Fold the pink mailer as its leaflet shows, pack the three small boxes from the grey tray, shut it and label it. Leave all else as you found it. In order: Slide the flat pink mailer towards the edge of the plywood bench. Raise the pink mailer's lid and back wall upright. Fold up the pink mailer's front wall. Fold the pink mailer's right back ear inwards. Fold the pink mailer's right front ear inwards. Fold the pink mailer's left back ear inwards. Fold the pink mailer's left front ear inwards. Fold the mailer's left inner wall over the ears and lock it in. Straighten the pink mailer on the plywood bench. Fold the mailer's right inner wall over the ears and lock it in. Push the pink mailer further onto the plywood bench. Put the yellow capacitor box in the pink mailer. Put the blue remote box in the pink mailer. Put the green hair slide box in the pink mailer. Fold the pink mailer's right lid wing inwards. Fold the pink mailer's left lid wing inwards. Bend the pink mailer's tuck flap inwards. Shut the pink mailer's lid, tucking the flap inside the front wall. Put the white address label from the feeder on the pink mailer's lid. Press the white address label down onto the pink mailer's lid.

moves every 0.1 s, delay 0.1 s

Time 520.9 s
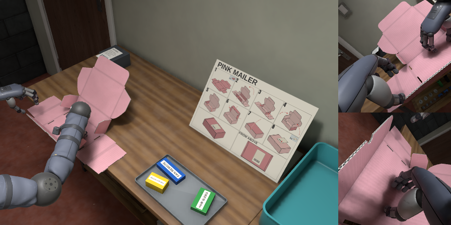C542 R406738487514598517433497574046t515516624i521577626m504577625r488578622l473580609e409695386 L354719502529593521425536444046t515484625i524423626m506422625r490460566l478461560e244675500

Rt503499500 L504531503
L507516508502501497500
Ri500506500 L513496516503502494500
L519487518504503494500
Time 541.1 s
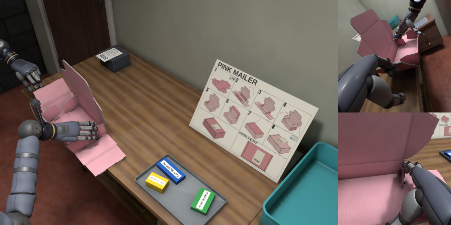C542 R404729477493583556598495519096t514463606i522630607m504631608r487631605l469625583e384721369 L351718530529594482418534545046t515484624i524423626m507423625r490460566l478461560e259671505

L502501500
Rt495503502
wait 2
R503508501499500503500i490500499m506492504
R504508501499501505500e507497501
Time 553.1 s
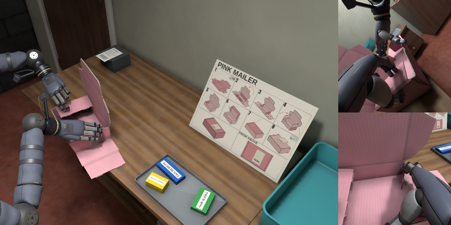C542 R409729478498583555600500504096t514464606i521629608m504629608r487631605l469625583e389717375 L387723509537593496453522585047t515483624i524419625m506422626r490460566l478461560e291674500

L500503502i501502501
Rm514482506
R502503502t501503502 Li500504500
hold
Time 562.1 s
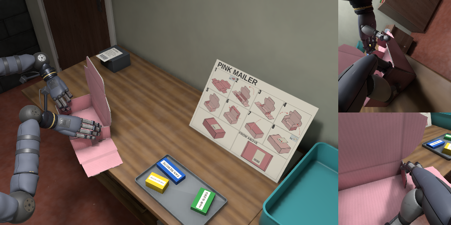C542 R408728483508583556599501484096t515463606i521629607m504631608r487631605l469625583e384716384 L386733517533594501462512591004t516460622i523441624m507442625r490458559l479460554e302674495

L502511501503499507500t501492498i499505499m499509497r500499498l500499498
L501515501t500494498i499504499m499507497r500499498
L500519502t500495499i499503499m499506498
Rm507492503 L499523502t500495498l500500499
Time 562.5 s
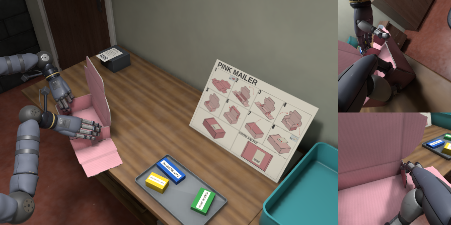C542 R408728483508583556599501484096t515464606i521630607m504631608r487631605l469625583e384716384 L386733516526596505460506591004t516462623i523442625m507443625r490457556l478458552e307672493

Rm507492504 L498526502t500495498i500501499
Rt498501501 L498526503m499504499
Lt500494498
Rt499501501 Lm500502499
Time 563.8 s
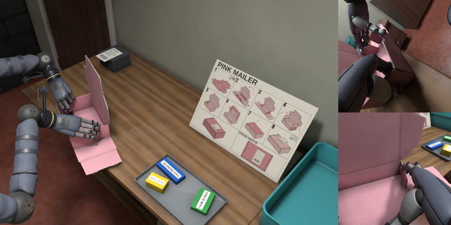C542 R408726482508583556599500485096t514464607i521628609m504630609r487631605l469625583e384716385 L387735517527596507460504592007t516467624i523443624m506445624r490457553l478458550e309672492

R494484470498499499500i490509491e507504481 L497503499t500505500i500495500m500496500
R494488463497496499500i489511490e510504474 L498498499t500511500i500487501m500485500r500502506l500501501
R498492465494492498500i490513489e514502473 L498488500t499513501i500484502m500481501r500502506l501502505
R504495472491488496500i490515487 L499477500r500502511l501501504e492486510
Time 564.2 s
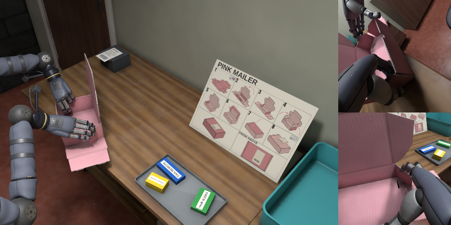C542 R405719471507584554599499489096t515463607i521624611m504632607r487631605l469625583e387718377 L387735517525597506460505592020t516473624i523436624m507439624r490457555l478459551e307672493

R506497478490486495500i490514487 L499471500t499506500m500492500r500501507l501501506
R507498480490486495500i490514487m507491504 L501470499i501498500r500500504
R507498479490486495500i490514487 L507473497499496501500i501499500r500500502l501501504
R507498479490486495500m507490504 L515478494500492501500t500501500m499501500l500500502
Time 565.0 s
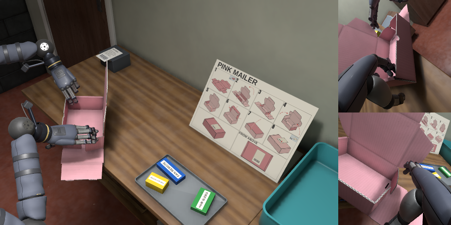C542 R410717450502596529594489532096t515463607i517640598m507623611r487631605l469625583e403712359 L396718514520598510443503582047t515484624i524422625m506421625r490459566l478461559e307663496

R506498481490485496500i503490509m498507498e518484480 L521527486500491501500
R505498480490485496500i503491508m498507497 L511534488
R505499480490485495500i502495504 L505535491
R505499482490486496500m499501499 L503529494
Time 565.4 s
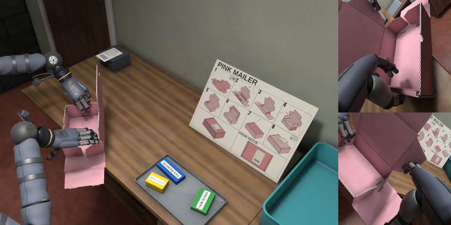C542 R413716441504599514583489555096t515463607i520632605m505629609r487631605l469625583e410706350 L405729508516598512432502573047t515484624i524422625m506423625r490459566l479461560e314668490

R504499488493491498500 L501523497
R502500496498497499500 L499525498t501498500r500500503
L497525499t501497500r500500504
Lt502495500
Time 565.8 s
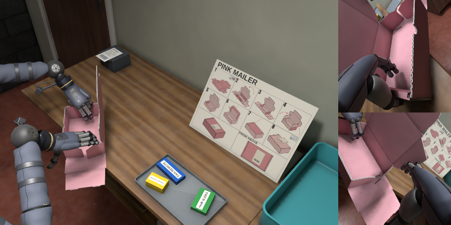C542 R414715435507600506574491566096t515463607i521630607m504630608r487631605l469625583e413701344 L407735507518597514432502573049t514486624i524422625m506423625r490459559l479461560e317672486

Lr500501509
Lt503493501r500502510
Lr500502511
Lt503492501r500502512
Lt504491500r500502513
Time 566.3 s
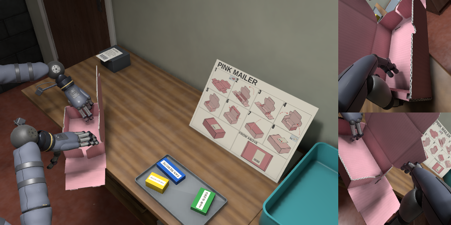C542 R414715435507600506574491566096t515463607i521630607m504630608r487631605l469625583e413702344 L407735507518597515433502574049t513487625i524422625m506423625r490458557l478461560e317672486

R503502503 Lt504491500r500501514
Lt505491500r500501515
Lt505490500r500501515
R503502503 Lt505490499r500500516
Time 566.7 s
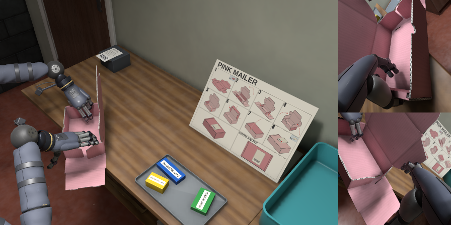C542 R414715435507600506574491566096t515463607i521630607m504630608r487631605l469625583e413702344 L407735507519597515433502574048t514486625i524422625m506423625r490459558l478461560e317672486

Lr500500517
L497520500t502496500i500505500m500505500r500501511
L497515500t502498500r500500508
L497509500t501499500i500505500m500505500e498498501
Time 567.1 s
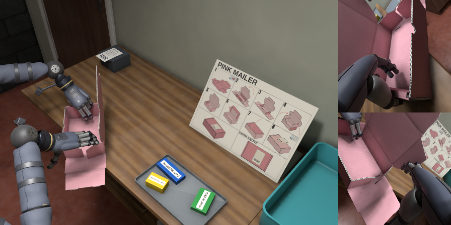C542 R414715435507600506574491566096t515463607i521630607m504630608r487631605l469625583e413702344 L407735507519597515433502574046t514486625i524425625m506426625r490460559l478461560e316672486

L497504500i500505500m500505500r500500507
L497501501t502499500i500505500m500505500
L497500502498500502500i500505500m500505500
L497500503i500505500m500505500
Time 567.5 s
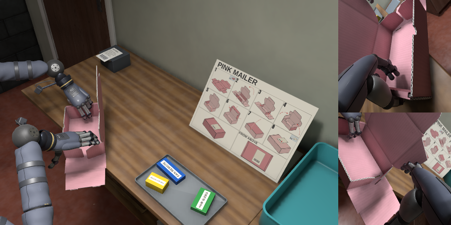C542 R415716436507600506574491566096t515463607i521630607m504630608r487631605l469625583e413702344 L406734507518597514433502574041t514486625i524430625m506431625r490459562l478461560e315670488

L498500504499501502500t501499500i500505500m500505500
L497499505499501502500i500506500m500505500
L497499505i500506500m500505500
L497498505499501501500i500506500m501505500
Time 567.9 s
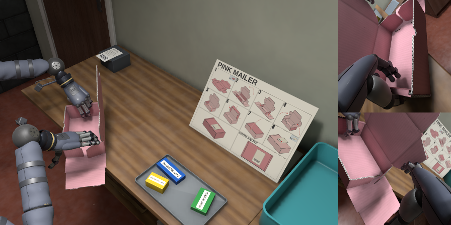C542 R415716436507600506574491566096t515463607i521630607m504630608r487631605l469625583e413702344 L405733508516598512434501575033t515486625i524437626m506438625r490459565l479461560e316670487

L498497504498501501500i500506500m501505500
L499497503499501501500i500506500m500505500
L499497504500501501500i499506500m500506500
L498497503i499506500m500506500
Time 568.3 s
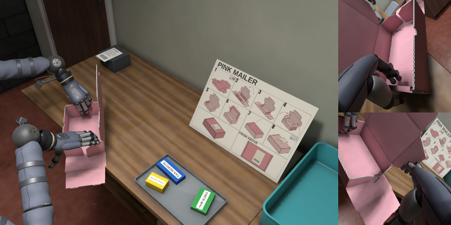C542 R415716436507600506574491566096t515463607i521630607m504630608r487631605l469625583e413702345 L404732510515598511435502576026t515485625i524444626m506444626r490459566l479461560e319669485

Lt500493499i499502499m500501499
L498500501t500487499i499504498m499503498r500500499l500500499
L495500499t501482498i499506498m499505497r500500497l501500497
L492500497499501500500t501483497i499506498m499507497
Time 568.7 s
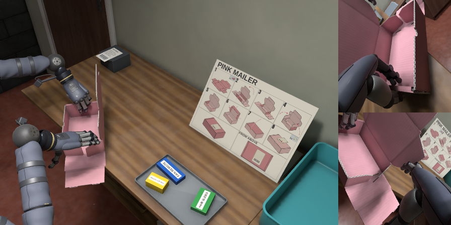C542 R415716436507600506574491566096t515463607i521630607m504630608r487631605l469625583e413702344 L404731511514598511435501576015t515478624i523450625m506447625r490459566l478461559e320668485

L489500496t501487497m500508496r500500497
L488500494t501488497i499505498m499512495r500500497l501500497
L487500494
L488500493i499505499r500500497
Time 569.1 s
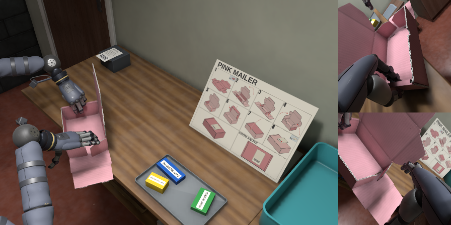C542 R415716436507600506574491566096t515463607i521630607m504630608r487631605l469625583e413702344 L400731509514598510436502577008t516473624i522454624m506448625r490460562l479461557e311669492

L488500492500500500500t500487497r500500497l500500498
L489500491500501500500i498506497m500509496l500500498
L490500491t498486497i498507497m501508497r500499497l500500498
L491500492
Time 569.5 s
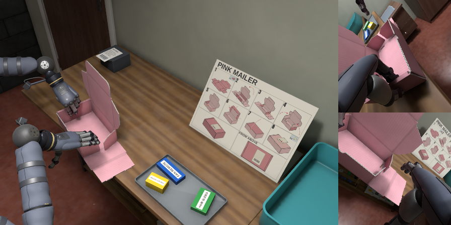C542 R415716436507600506574491566096t515463607i521630607m504630608r487631605l469625583e413702344 L394731505515598510436502577005t517474624i523454624m505453624r490460559l479461553e302670497

L492500492m500506497l500499499
L494501494e493497504
L497501497t497485496m498504498r499499499l500499499
hold
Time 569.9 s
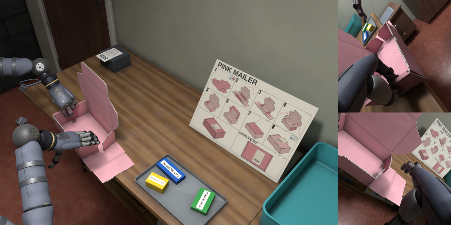C542 R415716436507600506574491566096t515463607i521630607m504630608r487631605l469625583e413702344 L391731502514598510436502577005t517474624i523454624m506453625r490459557l479460552e297670499

hold
Li497507497r500498499l500499499
R504500498500498500500 Lt499492498i498504498m500503498r500499500l500499500
R513500492500495500500 Lt500499500i500501500m500501500r500501500l500500501
R520501488500493500500 Lt500501500i501499501m500499500l500501501
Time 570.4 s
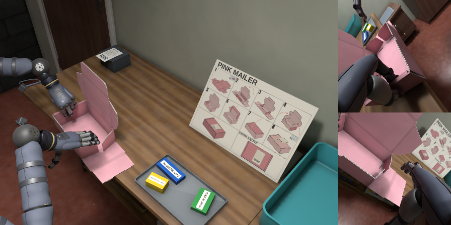C542 R415716435507600506574491567096t515463607i521630607m504630608r487631605l469625583e413701343 L391731502515598510436502577005t516474624i523454624m505453625r490457556l478459551e297669499

R522501487500492500500 Lt500502500i501497501m500497500r500501500
R522500487500492500500 L500500500t500503500i500495501m500495500
R521500487500492500500 L500499501t500506499i500490500m500489500r500500502l501500501
R517499489500493500500 L500498501t499512500i500475501m500481501r500501504l501501504
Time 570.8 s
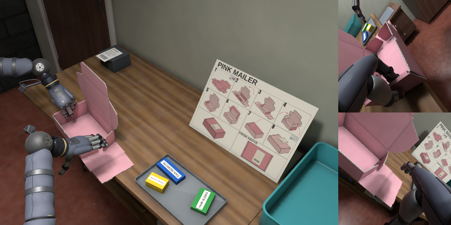C542 R423716431506600506567491574096t515463607i521630607m504630608r487631605l469625583e416695332 L391731502514598510436502577009t516477624i524453625m505451625r490459557l478460552e297669499

R509499494 L499497501t499513500i501477501m500477501l501501503
L499493501t499507500i500480500m501481500r500501506
L499485501t499500500m501489500l501501503
L499478501t500495500r500500504
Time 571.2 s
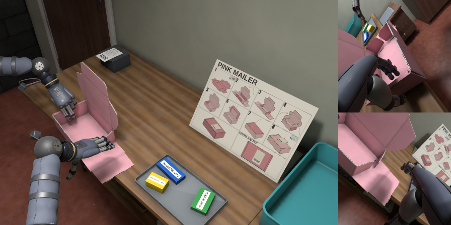C542 R429716427505600507561491579096t515463607i521630607m504630608r487631605l469625583e417691326 L391730503514598510436502577047t515489624i524427626m506427625r490460561l478461555e296669499

L500475500t500495500i500498500r500500502
L502477499r500500502l500500502
L507479498500499500500
L513485497501497499500
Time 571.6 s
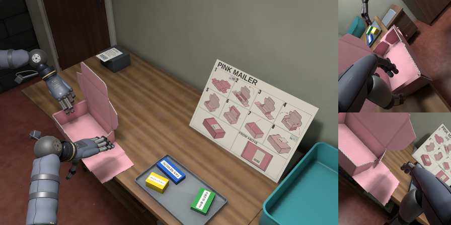C542 R429716427506600507561491579096t515463607i521630607m504630608r487631605l469625583e417691326 L391721503515598510436502577047t515485624i524423625m506423625r490460565l479462558e295664501

L521494495502495498500l500499501
L521500494502495498500e515495495
L512501496e508496497
R500500500
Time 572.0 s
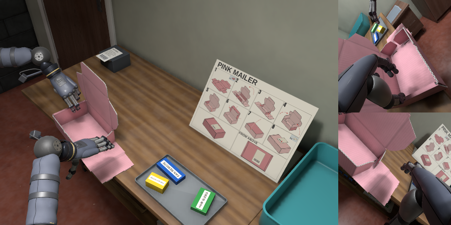C542 R429716427506600507561491579096t515463607i521630607m504630608r487631605l469625583e417691326 L399717501516598513432502573046t515484624i524423625m506423625r490460566l478461559e300662499

hold
L499500500
hold
hold
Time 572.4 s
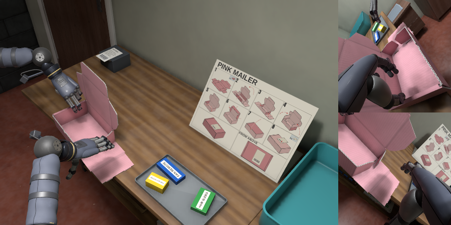C542 R429716427506600507561491579096t515463607i521630607m504630608r487631605l469625583e417691326 L399716501516598513432502573046t515484624i524423625m506423625r490460566l478461560e301661499

R499499498
R498499497 L498499499
R498499498
hold
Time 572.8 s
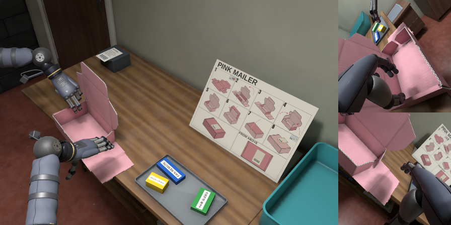C542 R429716427506600507561491579096t515463607i521630607m504630608r487631605l469625583e417691326 L399716500516598513432502573046t515484624i524423625m506423625r490460566l478461560e300661499

hold
hold
Rt505503502i501501500
Rt532523510i502504498m500504500r500501500
Rt559555506i504509494m500512500r498505498l498500501
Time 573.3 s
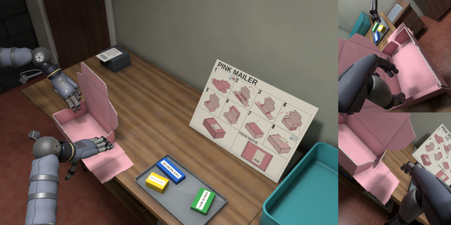C542 R428716426506600507561491579096t516464607i521630607m504630608r487631605l469625583e417691326 L399716500516598513432502573046t515484624i524423625m506423625r490460566l478461560e300661499

Rt562587487i505511492m500517498r497507498l495499501
Rt531603465i504507494m500518493r496511494l493498502
Rt490591459i502505496m500510495r497506497l493500499
Rt473556474l495501498
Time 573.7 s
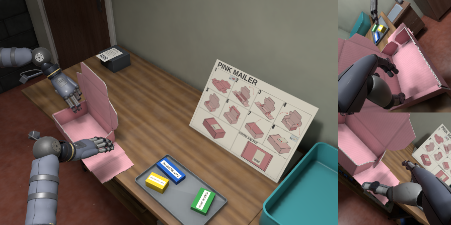C542 R428716426506600507561491579083t587546600i526641599m504649605r485640601l465623586e417691326 L399716500516598513432502573046t515484624i524423625m506423625r490460566l478461560e300661499

Rt475524492i500502498m500501499r499502498
Rt485507500i500501499
R495508494t492503500i500502498 L505506497
R487523485501501499500t496502500i500502498 L515517491
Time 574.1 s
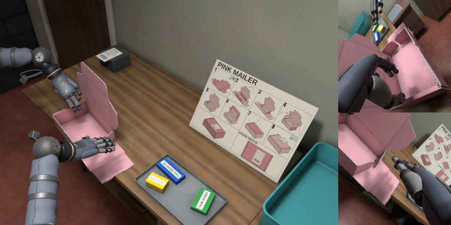C542 R428716426506600507561491579031t560602574i526643598m504653602r483644598l461622586e417691326 L399716500516598513432502573046t515484624i524423625m506423625r490460566l478461560e300661499

R482534478502501499500i500501498 L519528488
R480537475 L515534489
R479536475501501499500i500499500 L508535494
R478536476501501499500i500499501 L503532498
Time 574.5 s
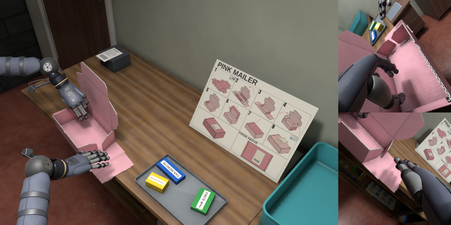C542 R422728418507599508562489578030t556604574i527644596m504653602r483645597l460622586e411691314 L406727496516598513432502573046t515484624i524423625m506423625r490460566l478461560e308667494

R480537478501501499500e484499478 L501526499
R482537481501501499500e484503482 L501520499
R489535490501501499500e485510491 L501513499
R498531503 L499510501
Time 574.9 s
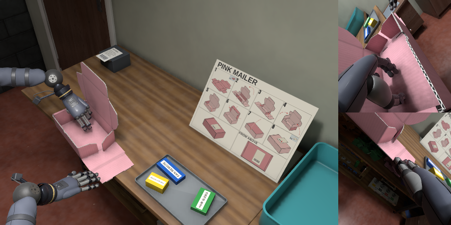C542 R413744409509599510563487577029t556604574i526643597m504653602r483645597l460622586e404691305 L407738495517598512432502573046t515484624i524424625m506423625r490460566l478461560e311674490

R507525513
R510518516 Li501497501
R511510515
R511504514 Lt500498501
